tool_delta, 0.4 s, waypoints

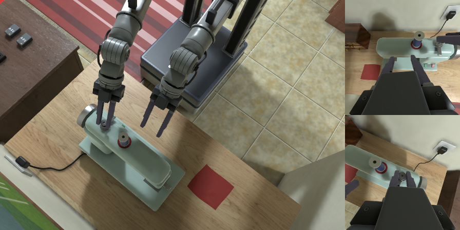R -136 903 311, -19 81 -55, -95 0 32, 20. L 11 895 292, -33 77 -54, -85 0 52, 47. Camera 1199, 8 93 35, 100 -8 0

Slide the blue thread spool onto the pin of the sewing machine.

R494500507500500500480 L495500508500500500500
